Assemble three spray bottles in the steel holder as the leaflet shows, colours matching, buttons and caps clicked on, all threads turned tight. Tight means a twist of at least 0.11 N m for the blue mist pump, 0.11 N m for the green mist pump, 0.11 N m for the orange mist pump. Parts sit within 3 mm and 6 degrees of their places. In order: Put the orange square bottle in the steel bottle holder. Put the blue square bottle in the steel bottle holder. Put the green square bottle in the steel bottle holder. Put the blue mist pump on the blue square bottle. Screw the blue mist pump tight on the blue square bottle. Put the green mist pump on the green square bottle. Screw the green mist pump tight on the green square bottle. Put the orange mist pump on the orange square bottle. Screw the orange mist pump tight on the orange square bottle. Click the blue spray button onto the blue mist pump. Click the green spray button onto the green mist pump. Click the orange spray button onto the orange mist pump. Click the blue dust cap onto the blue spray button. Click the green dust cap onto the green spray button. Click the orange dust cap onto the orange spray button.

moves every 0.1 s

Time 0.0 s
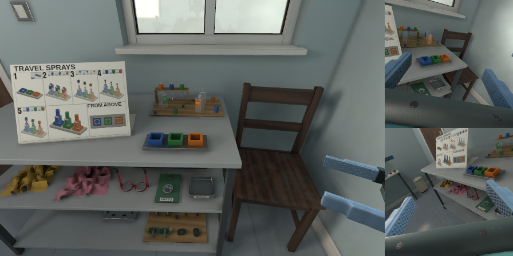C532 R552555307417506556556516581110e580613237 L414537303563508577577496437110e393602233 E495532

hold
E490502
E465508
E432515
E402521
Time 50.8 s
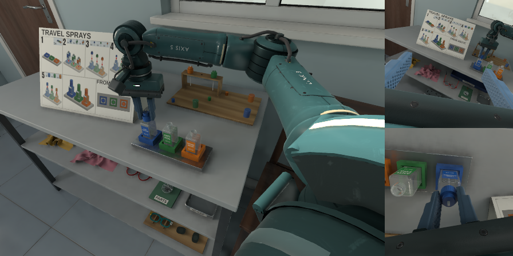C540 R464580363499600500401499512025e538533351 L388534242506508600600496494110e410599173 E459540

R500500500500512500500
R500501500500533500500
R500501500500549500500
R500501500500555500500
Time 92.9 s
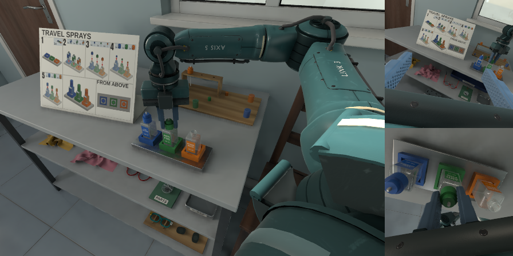C540 R481581355499600500600501502024e556525348 L388535242506508600600496494110e411599173 E459540

R500500500500518500500
R500500500500518500500
R500500500500518500500
R500500500500518500500
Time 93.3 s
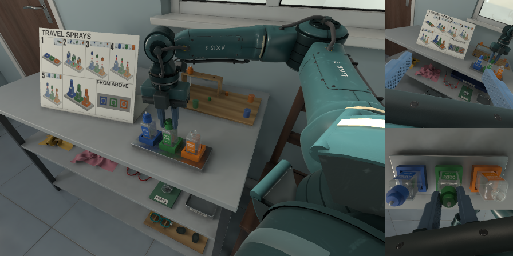C540 R481581355499600500597501476024e556525348 L388535242506508600600496494110e411599173 E459540

R500500500500518500500
R500500500500518500500
R500500500500521500500
R500500500500533500500
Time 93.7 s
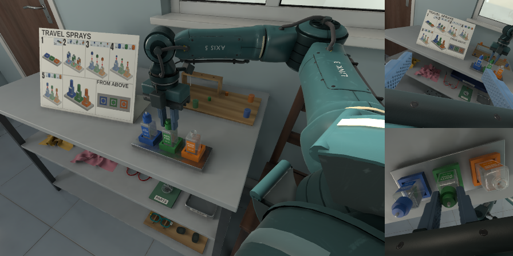C540 R481581355499600500587501450024e556525348 L388535242506508600600496494110e411599173 E459540

R500500500500544500500e499497500
R500500500500539500500
R500500500500527500500
R500501500500520500500
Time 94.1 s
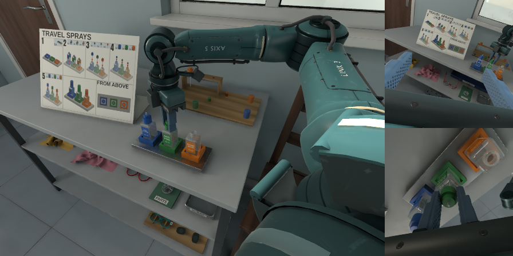C540 R481581355499600500550501414024e556525348 L388535242506508600600496494110e411600173 E459540

R500501500500518500500
R500500500500518500500
R500500500500517500500
R500500500500511500500
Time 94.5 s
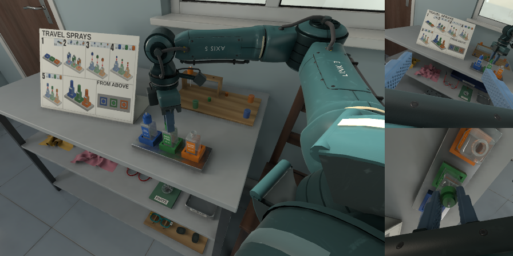C540 R481582355499600500526500404024e556525348 L388535242506508600600496494110e411600173 E459540

hold
hold
R500500500500500500511
hold
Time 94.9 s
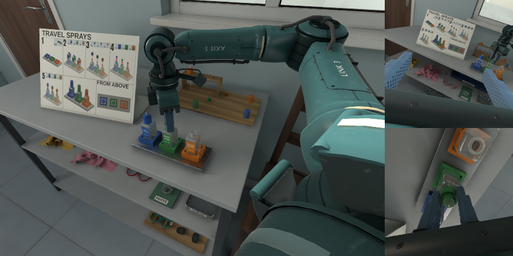C540 R481582355499600500523500403024e556525348 L388535242506508600600496494110e411599173 E459540

hold
hold
R500500500500496500500
R500500500500478500500e501497499
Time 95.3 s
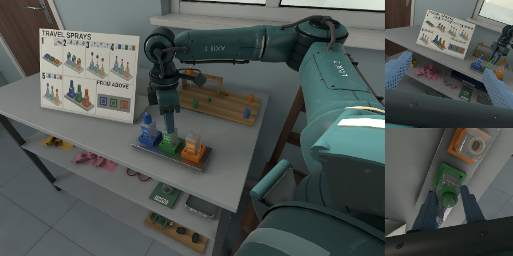C540 R481582355499600500525500403035e556525348 L388535242506508600600496494110e411600173 E459540

R500500500500459500500
R500500500500450500500
R500500500500447500500
R500500500500447500500
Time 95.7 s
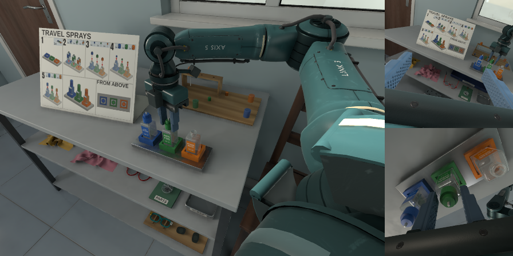C540 R481581355499600500579501438035e556525348 L388535242506508600600496494110e411599173 E459540

R500500500500447500500
R500500500501447500500e500499500
R500501500501447500500
R500500500500446500500
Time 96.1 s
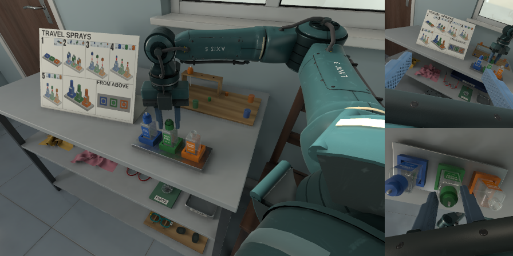C540 R481581355499600501599501511035e556526348 L387535242506508600600496494110e411599173 E459540

R500500500500447499500
R500500501500447500500
R500500500500446500500e500501500
R501500500500447500500
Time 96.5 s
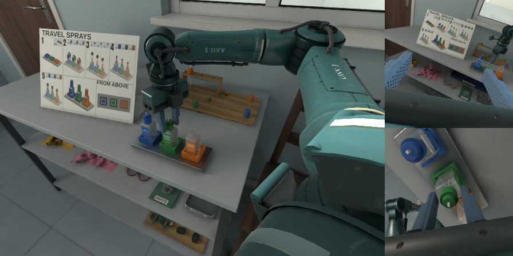C540 R481581355499600500564500577035e556527348 L388535242506508600600496494110e411599173 E459540

R500499500500447500500
R500500500500447500500
R500501500500447500500e500500500
R500500500500447500500
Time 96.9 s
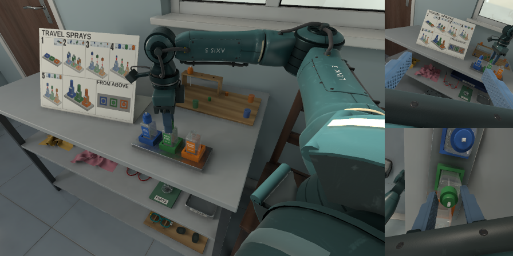C540 R481581355499600500493500600035e556528348 L388535242506508600600496494110e411599173 E459540

R500499500500446500500
R500500500500446500500
R500501500500447500500
R500500500500447499500e499498500
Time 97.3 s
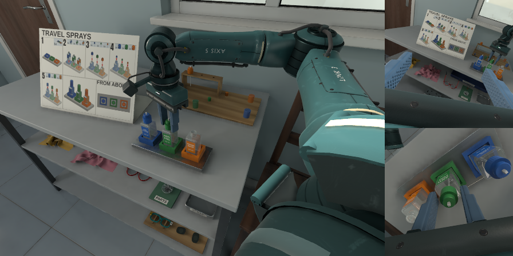C540 R481581355499600500425499566035e556529348 L388535242506508600600496494110e411599173 E459540

R500500500500450499500
R499499500500468500500
R500500500500488500500
hold
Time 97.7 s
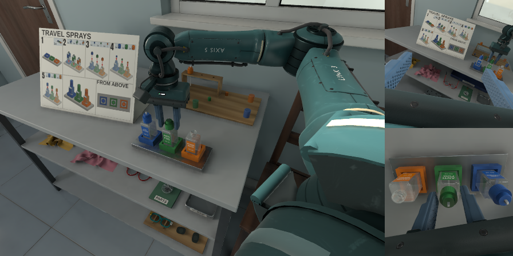C540 R481581355499600500403499525035e556528348 L388535242506508600600496494110e411599173 E459540

hold
R500501500500500500465
hold
R500500500
hold
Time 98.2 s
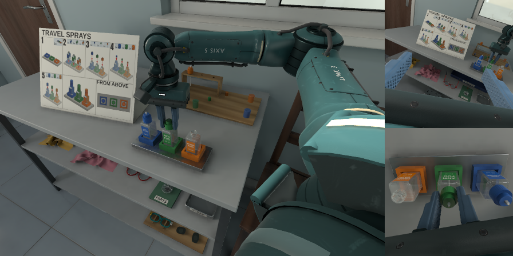C540 R481581355499600500403499524025e556528348 L388535242506508600600496494110e411599173 E459540

hold
hold
R500500500500504500500
R500500500500521500500
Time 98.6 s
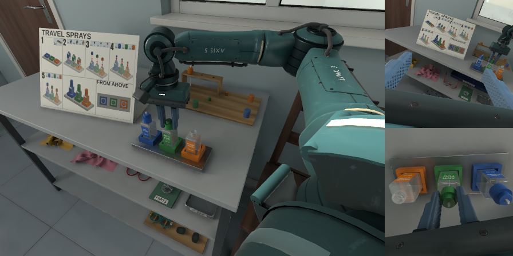C540 R481581355499600500404499529024e556528348 L388535242506508600600496494110e411599173 E459540

R500500500500540500500
R500500500500551500500
R500500500500553501500e502496499
R500500500500553501500
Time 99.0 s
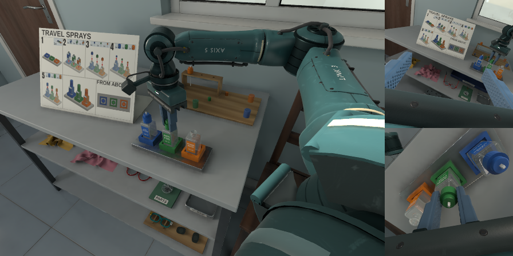C540 R481581355499600500447499585024e556528348 L388535242506508600600496494110e411599173 E459540

R500500500500553500500
R500500500500552500500
R500500500500552500500
R500500500500553500500e499498500
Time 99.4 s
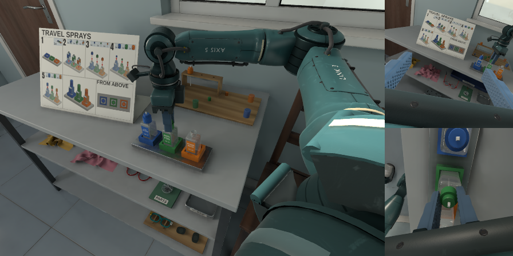C540 R481581355499600500520500598024e556528348 L388535242506508600600496494110e411599173 E459540

R500500500500554500500
R500500500501553500500
R500500500501552500500e501495499
R500500500500552500500
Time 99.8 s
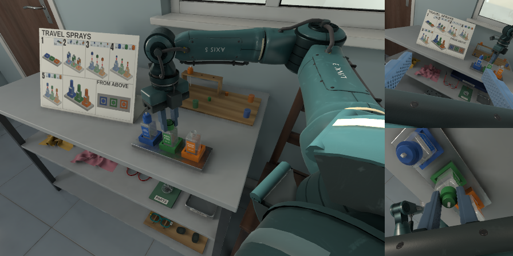C540 R481581355499600500582500557024e556527348 L388535242506508600600496494110e411599173 E459540

R500500500500553500500
R500500500500553500500
R500500500500553500500
R500500500500552500500
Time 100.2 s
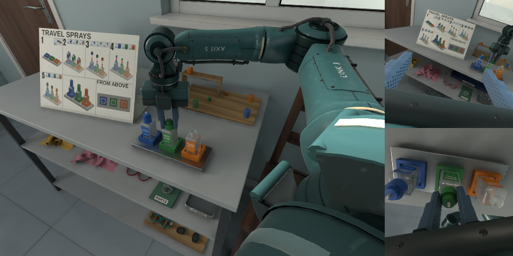C540 R481581355499600500599501484024e556526348 L388535242506508600600496494110e411599173 E459540

R500500500500552500500e501495499
R500500500500547500500
R500500500500540500500
R500500500500533500500
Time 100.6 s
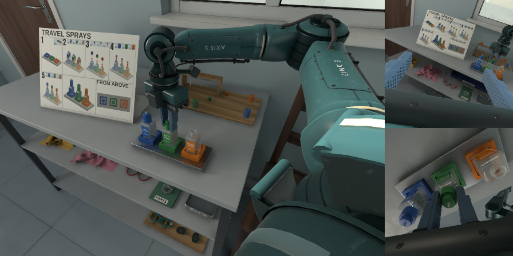C540 R481581355499600500570501429024e556525348 L388534242506508600600496494110e411599173 E459540

R500500500500526500500
R500500500500521500500
R500500500500517500500
R500500500500511500500
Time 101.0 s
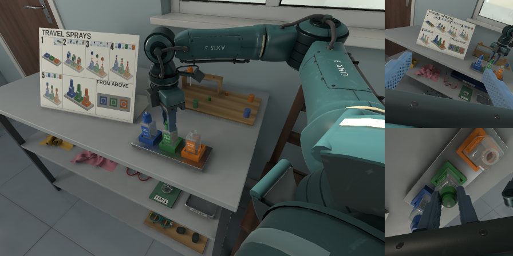C540 R481581355499600500549501413025e556525348 L388534242506508600600496494110e411599173 E459540

hold
hold
R500500500500501500519
hold
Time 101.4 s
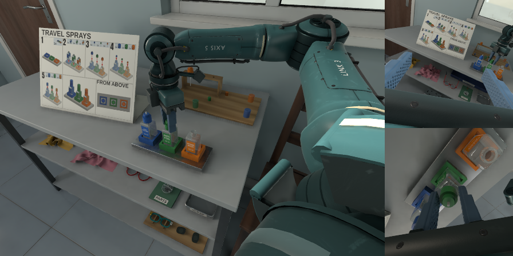C540 R481581355499600500547501412035e556525348 L388534242506508600600496494110e411599173 E459540

hold
hold
R501498501
R501489504
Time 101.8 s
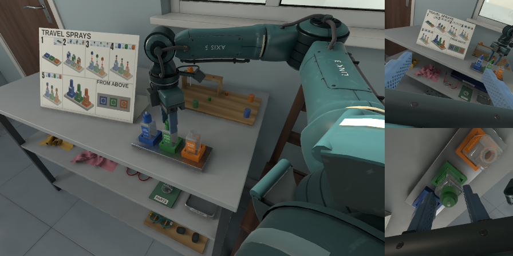C540 R481581355499600500547501412044e556525347 L388535242506508600600496494110e411599173 E459540

R502479510501499500500
R504477524504494500500
R506481539508489501500
R508488547512484501500
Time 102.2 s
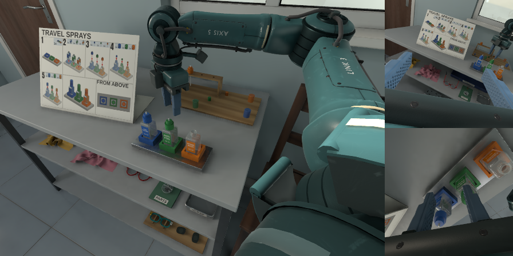C540 R483572367498600508556508417044e557523347 L388535242506508600600496494110e411599173 E459540

R508493547514480501500e509497497
R507495547516478500500e507499498
R507496546516479499500e508502498
R508498547517479497500
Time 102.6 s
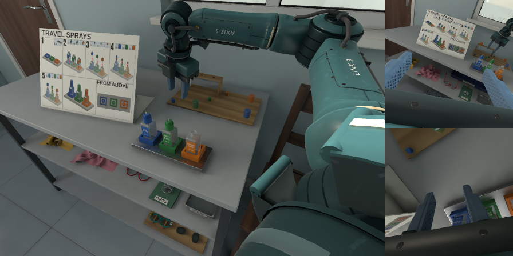C540 R486570387493596528578523442044e560523346 L388535242506508600600496494110e411599173 E459540

R507499547517480496500
R507499546517480496500
R507498546517480495500
R507497546517481494500
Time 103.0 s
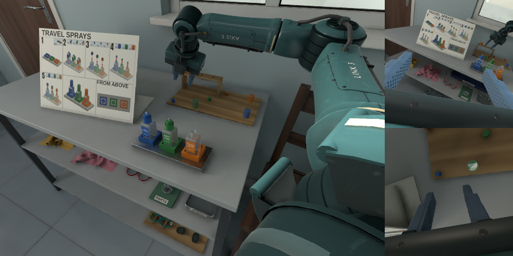C540 R489569406488587548592527473044e562525346 L387535242506508600600496494110e411599173 E459540

R507497546518482492500
R507498546518482491500
R507498546518483491500e500502500
R507499546518483490500e496502502
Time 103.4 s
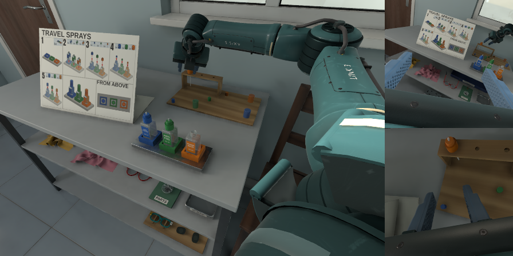C540 R493568425485574565598518503044e562527346 L388535242506508600600496494110e411599173 E459540

R506499545518484490500e495503502
R506500544516487490500
R506502541512491493500
R504504534508495496500
